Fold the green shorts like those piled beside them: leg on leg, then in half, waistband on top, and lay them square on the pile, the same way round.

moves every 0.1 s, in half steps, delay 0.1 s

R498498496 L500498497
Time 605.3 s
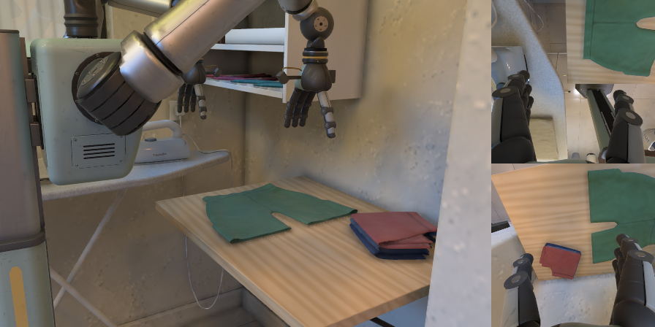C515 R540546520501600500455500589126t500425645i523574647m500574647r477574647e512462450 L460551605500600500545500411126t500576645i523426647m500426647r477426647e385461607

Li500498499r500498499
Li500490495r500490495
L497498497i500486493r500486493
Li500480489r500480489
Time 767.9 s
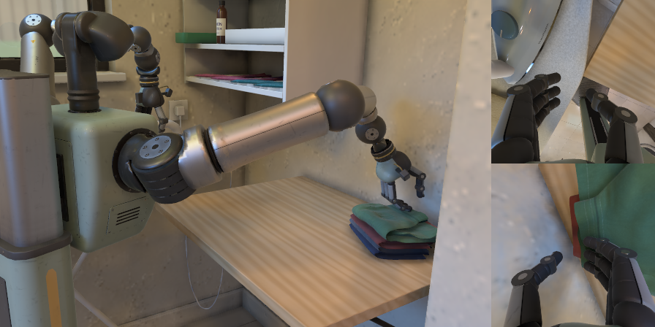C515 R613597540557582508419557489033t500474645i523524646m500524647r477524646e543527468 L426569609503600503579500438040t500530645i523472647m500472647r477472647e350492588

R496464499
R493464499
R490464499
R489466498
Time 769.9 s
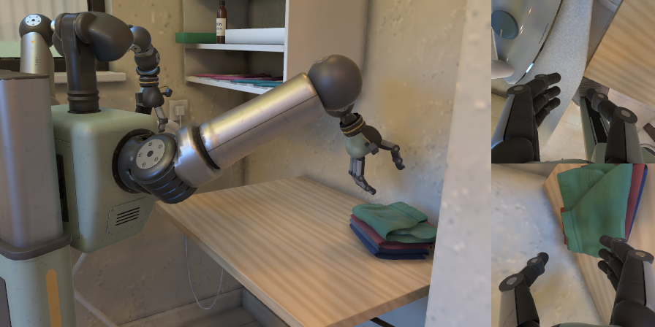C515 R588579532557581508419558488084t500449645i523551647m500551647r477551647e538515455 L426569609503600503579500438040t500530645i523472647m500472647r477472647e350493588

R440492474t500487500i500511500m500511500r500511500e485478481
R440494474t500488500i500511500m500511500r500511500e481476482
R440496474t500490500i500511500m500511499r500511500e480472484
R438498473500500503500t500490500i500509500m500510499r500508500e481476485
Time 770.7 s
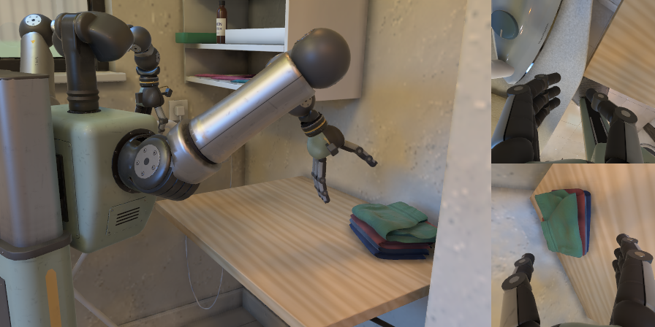C515 R562578521556582508418557488126t500426645i523574647m500574646r477574647e530504446 L426569609503600503579500438040t500530645i523472647m500472647r477472647e350493588

R445498474499500504500e481482488
R448498477499500504500e484484488
R450498478499500504500e485486489
R452498478499500504500e487490491
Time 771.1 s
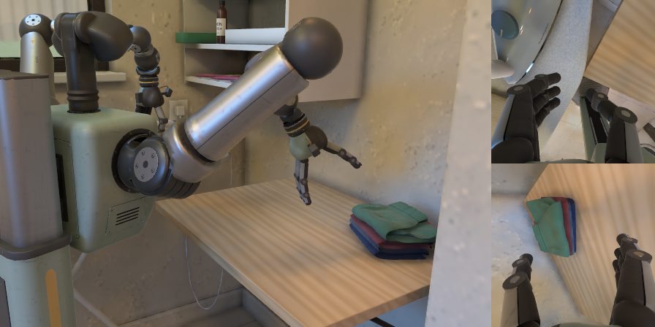C515 R550578515554584508417554488126t500424645i523574647m500574646r477574647e526500442 L426569609503600503579500438040t500530645i523472647m500472647r477472647e350493588

R458498480499500504500e488492489
R462498482499500504500e490492491
R465498484499500504500e491492492
R470498486499500504500e494494495
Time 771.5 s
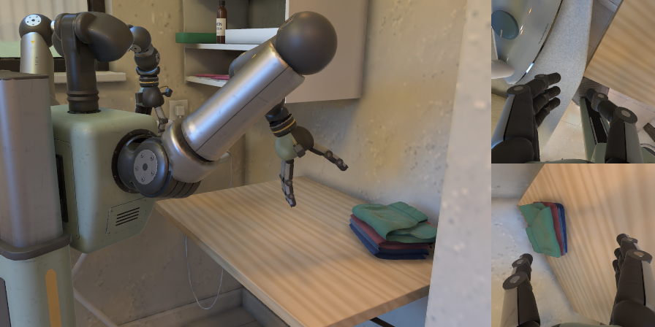C515 R541578511551585507415552487126t500424645i523574647m500574646r477574647e523498439 L426569609503600503579500438040t500530645i523472647m500472647r477472647e350493588

R477498487e496496496
R486498492500500503500
R494500497
hold
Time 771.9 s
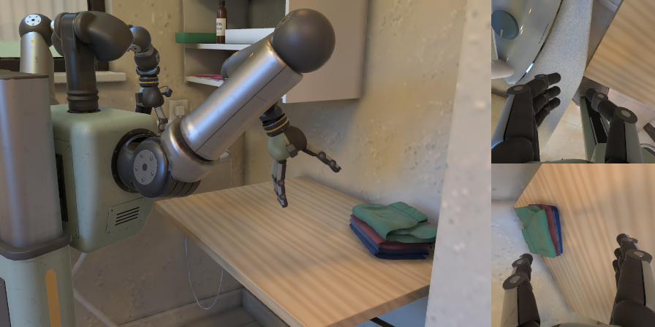C515 R537578509549587507414550487126t500424645i523574647m500574646r477574647e522497438 L426569609503600503579500438040t500530645i523472647m500472647r477472647e350493588

hold
hold
hold
hold
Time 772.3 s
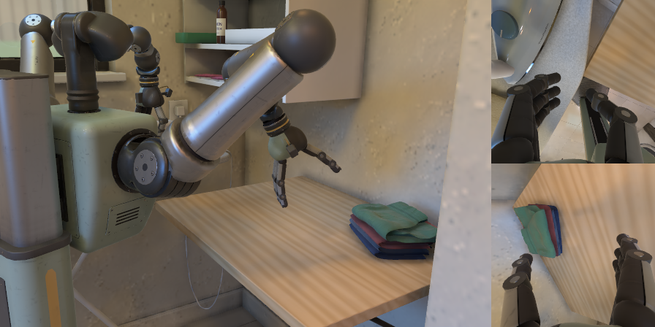C515 R537578510549587507414550487126t500424645i523574647m500574646r477574647e522497438 L426569609503600503579500438040t500530645i523472647m500472647r477472647e350493588

hold
hold
hold
hold
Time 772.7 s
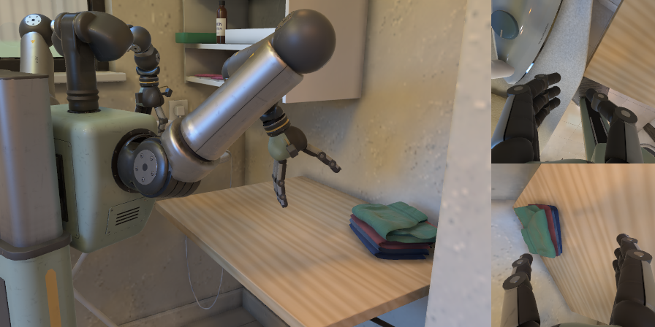C515 R537578510549587507414550487126t500424645i523574647m500574646r477574647e522497438 L426569609503600503579500438040t500530645i523472647m500472647r477472647e350493588

done
